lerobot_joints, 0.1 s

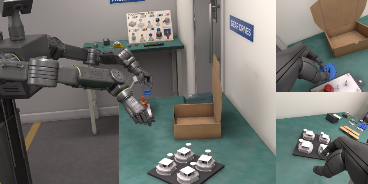R joints 101 39 -116 99 -130 71 -45, 623 -198 142, 32 22 -92, 59 -81 1, 12, tips 13 22 105, 13 57 106, 6 36 62, -8 34 55, -18 33 50. L joints 47 55 -49 112 45 -64 73, 563 206 133, 11 -41 -91, -96 -27 0, 5, tips 13 -27 105, 13 -51 105, 6 -37 57, -8 -34 51, -18 -34 46. Torso joints 702. Base. Camera 853 -1475 708, -19 93 -32, 98 17 -7
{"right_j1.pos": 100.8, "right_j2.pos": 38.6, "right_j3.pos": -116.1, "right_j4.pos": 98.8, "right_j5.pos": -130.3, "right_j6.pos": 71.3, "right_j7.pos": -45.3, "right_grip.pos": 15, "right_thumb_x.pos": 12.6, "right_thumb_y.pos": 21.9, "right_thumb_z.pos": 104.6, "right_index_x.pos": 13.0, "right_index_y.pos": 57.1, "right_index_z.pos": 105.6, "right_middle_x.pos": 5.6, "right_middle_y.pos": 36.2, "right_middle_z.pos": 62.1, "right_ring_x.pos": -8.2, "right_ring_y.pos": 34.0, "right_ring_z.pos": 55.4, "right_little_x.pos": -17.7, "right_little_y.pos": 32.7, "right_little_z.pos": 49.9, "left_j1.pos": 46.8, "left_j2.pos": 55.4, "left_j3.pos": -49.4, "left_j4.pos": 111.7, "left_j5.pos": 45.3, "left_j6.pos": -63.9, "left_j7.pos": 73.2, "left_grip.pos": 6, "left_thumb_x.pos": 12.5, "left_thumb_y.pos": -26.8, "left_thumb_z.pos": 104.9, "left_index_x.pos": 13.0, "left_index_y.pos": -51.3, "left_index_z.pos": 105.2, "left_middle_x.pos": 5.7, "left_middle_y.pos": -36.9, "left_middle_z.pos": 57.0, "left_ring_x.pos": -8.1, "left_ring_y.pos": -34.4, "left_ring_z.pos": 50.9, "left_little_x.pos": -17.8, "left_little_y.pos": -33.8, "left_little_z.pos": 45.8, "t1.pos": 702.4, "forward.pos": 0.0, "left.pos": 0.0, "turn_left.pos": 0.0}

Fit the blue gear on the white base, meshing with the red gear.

{"right_j1.pos": 100.8, "right_j2.pos": 38.6, "right_j3.pos": -116.1, "right_j4.pos": 98.8, "right_j5.pos": -130.3, "right_j6.pos": 71.3, "right_j7.pos": -45.3, "right_grip.pos": 15, "right_thumb_x.pos": 12.8, "right_thumb_y.pos": 22.4, "right_thumb_z.pos": 104.7, "right_index_x.pos": 13.0, "right_index_y.pos": 57.3, "right_index_z.pos": 105.5, "right_middle_x.pos": 5.5, "right_middle_y.pos": 36.8, "right_middle_z.pos": 61.5, "right_ring_x.pos": -8.6, "right_ring_y.pos": 34.0, "right_ring_z.pos": 54.9, "right_little_x.pos": -17.4, "right_little_y.pos": 32.6, "right_little_z.pos": 49.9, "left_j1.pos": 42.9, "left_j2.pos": 54.6, "left_j3.pos": -50.5, "left_j4.pos": 114.2, "left_j5.pos": 39.4, "left_j6.pos": -63.5, "left_j7.pos": 77.9, "left_grip.pos": 0, "left_thumb_x.pos": 12.7, "left_thumb_y.pos": -31.9, "left_thumb_z.pos": 103.7, "left_index_x.pos": 14.0, "left_index_y.pos": -45.7, "left_index_z.pos": 104.1, "left_middle_x.pos": 5.6, "left_middle_y.pos": -36.9, "left_middle_z.pos": 57.1, "left_ring_x.pos": -8.2, "left_ring_y.pos": -34.3, "left_ring_z.pos": 51.0, "left_little_x.pos": -18.2, "left_little_y.pos": -33.8, "left_little_z.pos": 45.5, "t1.pos": 702.4, "forward.pos": 0.0, "left.pos": 0.0, "turn_left.pos": 0.0}
